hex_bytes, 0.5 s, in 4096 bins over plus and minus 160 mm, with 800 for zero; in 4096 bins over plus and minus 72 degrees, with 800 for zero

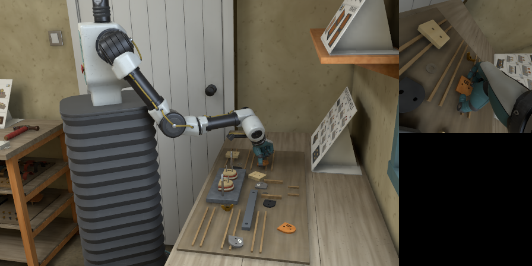R 240 672 1533, 20 98 -4, 26 -2 96, 30, tips 16 16 107, 16 78 108, 6 44 74, -10 40 66, -21 39 60. Base. Camera 1486, -1 32 95, 100 4 0

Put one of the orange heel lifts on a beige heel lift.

7FB80180E800800800BEA80E8297F380E7BE800800800800800800800800800800800800800
